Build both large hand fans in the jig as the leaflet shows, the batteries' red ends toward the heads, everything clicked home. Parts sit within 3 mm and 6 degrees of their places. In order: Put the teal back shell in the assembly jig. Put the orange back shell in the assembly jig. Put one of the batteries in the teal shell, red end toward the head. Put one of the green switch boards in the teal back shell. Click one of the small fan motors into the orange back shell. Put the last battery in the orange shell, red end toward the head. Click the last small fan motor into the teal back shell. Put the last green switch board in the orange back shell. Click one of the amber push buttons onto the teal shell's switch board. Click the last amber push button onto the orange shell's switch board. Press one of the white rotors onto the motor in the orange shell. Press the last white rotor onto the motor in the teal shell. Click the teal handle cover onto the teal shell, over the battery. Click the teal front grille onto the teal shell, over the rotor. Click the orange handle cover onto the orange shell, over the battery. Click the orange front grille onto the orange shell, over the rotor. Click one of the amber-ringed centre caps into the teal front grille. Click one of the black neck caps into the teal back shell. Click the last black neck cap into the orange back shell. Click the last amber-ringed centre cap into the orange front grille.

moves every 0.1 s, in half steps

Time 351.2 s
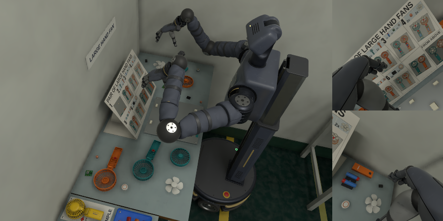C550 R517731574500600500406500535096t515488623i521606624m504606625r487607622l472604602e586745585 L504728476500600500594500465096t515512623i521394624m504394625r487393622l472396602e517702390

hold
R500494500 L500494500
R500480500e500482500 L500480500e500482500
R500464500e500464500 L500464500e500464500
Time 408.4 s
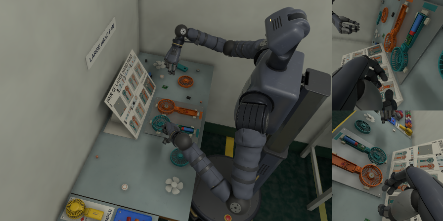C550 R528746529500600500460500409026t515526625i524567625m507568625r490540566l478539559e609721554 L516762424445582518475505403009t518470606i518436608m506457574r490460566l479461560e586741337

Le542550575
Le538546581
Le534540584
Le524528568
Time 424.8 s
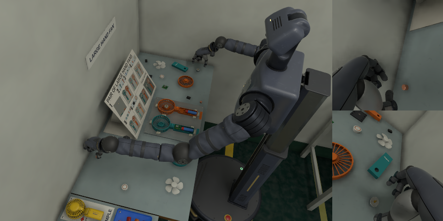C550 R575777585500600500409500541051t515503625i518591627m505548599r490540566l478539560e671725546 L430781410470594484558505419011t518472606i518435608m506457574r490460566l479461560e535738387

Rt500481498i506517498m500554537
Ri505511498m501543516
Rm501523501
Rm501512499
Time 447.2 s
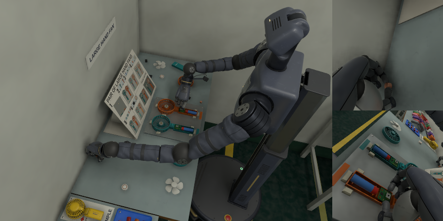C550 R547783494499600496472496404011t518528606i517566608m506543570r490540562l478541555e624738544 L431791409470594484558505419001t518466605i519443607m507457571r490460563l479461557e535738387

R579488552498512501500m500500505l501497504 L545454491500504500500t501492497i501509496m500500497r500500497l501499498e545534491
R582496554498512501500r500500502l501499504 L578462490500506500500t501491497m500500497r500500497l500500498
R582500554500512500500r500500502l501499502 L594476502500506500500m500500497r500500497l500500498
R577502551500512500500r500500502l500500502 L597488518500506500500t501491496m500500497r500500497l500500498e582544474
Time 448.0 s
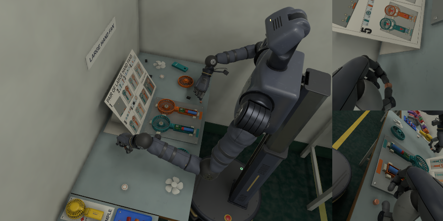C550 R573782511497600495460494409011t518528606i517566608m506543574r490540566l479539559e656721556 L469782419468594486551505414001t518466606i518443608m507457564r491460558l479459552e564754377

L586498552502508499500m500499499r499499499l500499499e555512480
R500500500 L586498554500508500500e550508479
L586498554500506500500e543504475
L587498556501506498500m500499499r500499499e544506487
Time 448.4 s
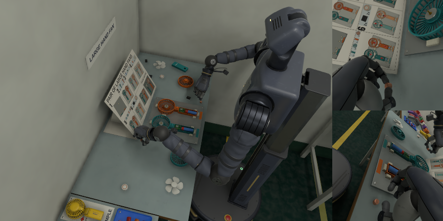C550 R573782511497600495460495409011t518528606i517566608m506543574r490540566l479539559e656721556 L486782429467594488547505412001t518466606i518443608m507456563r490459557l478459552e576756373

L586498554499506498500e541504490
L586498554500506500500e537502490
L586498554500508500500e532500487
L586496554502508499500e529500492
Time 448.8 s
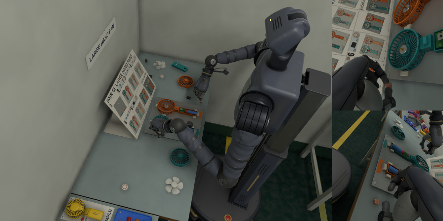C550 R573782511497600495460495409011t518528606i517566608m506543574r490540566l479539559e656721556 L508781443466594490541505409001t518466606i518443608m507455563r490458556l478459551e584757371

L586496552501506498500e523500493
L586500554499506498500e523500500
L584502553500506500500e519500501
L576506547500506500500e515500500
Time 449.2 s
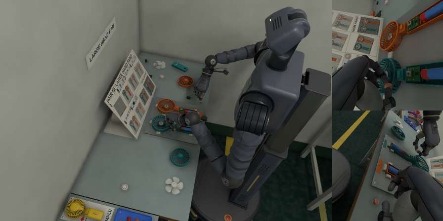C550 R573782511497600495460495409011t518528606i517566608m506543574r490540566l479539559e656721556 L527781454466594491537505407001t518466606i518443608m507455563r490458556l478459551e590757370

L556514534500506500500e513500502
R500500500 L533518522e503500497
L515514510
hold
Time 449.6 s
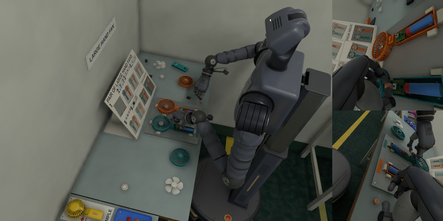C550 R573782511497600495460495409011t518528606i517566608m506543574r490540566l479539559e656721556 L533784458466594492536505407001t518466606i518443608m507455563r490458556l478459551e591757370

hold
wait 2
L500502500
L500506500
L500508500
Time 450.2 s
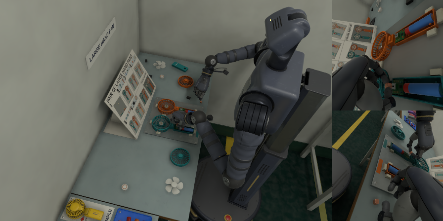C550 R573782511497600495460495409011t518528606i517566608m506543574r490540566l479539559e656721556 L533784458466594492536505407001t518466606i518443608m507455563r490458556l478459551e591757370

L500508500
L500508500
L500506500
L500506500
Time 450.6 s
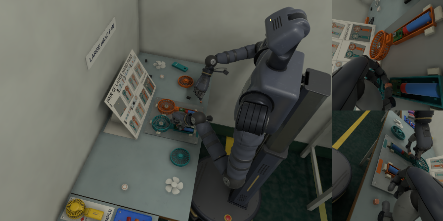C550 R573782511497600495460495409011t518528606i517566608m506543574r490540566l479539559e656721556 L533786459466594492536505407001t518466606i518443608m507455563r490458556l478459551e592757370

L500508500
hold
hold
L499502498t500494497i501507496r500499500
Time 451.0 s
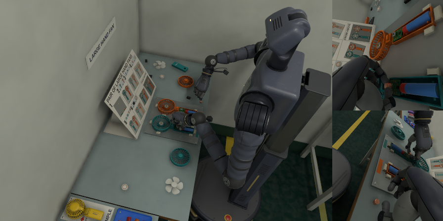C550 R573782511497600495460495409011t518528606i517566608m506543574r490540566l479539559e656721556 L533786459466594492536505407001t518466606i518443608m507455563r490458556l478459551e592757370

L499498498t500498499i500503499
L500496500t500501500i500499500r500501500
L500494500t500502500i500498500r500501500
L498484501t500504500i500497499
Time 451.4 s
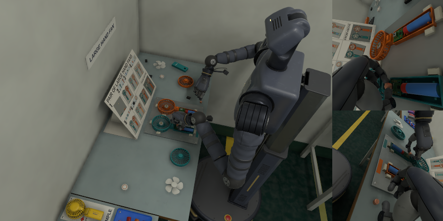C550 R573782511497600495460495409011t518528606i517566608m506543574r490540566l479539559e656721556 L533786458466594492536505407004t517467606i518441608m507455563r490459556l478459551e592757370

L496478499t500504501i499497499
L498486501t500503500i499497500m500500501
L500496500t501500500i499497500m500501505r500501502l500501504
Lt500499500i500498500m500501506r500501506l500501503
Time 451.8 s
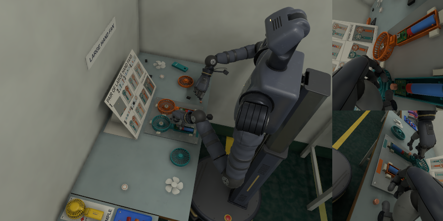C550 R573782511497600495460495409011t518528606i517566608m506543574r490540566l479539559e656721556 L533783459466594492536505407009t518470606i518437607m507456566r490459558l478459553e591757370

Li500499500m500500506r500501505l501503504
Lt500496500i501504500m500501507r500500507l501501506
L498500499t500495500
Li500505500l500500503
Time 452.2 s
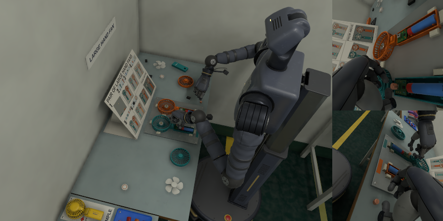C550 R573782511497600495460495409011t518528606i517566608m506543574r490540566l479539559e656721556 L532783458466594492536505407002t518466606i519440607m507457573r490460566l479461560e590757370

Li500505500
Lt500499500i500505500
L500502500t500498500i501505500
R500502500 L500506500t500498500i501505500
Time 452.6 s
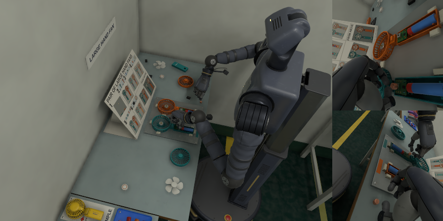C550 R573782511497600495460495409011t518528606i517566608m506543574r490540566l479539559e656721556 L532783458466594492536505407000t518464606i519446608m507457574r490460566l479461560e590757370

R500518500 L500518500t500497500
R498536501 L500526500t500497500
R498544501499500498500 L501534498t500497501
R498546501 L501540496
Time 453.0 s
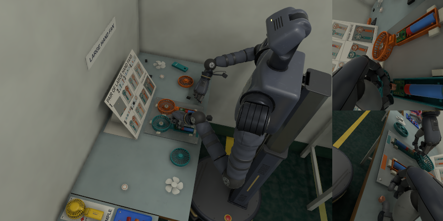C550 R573789511498600495460495409011t518528606i517566608m506543574r490540566l479539559e655724554 L532785459465593494536507407000t516460604i520449605m507457574r490460566l479461560e591757370

R498538501 L500540494t501498502
R496526501 L500536494
R496514501 L501518496
L501502496
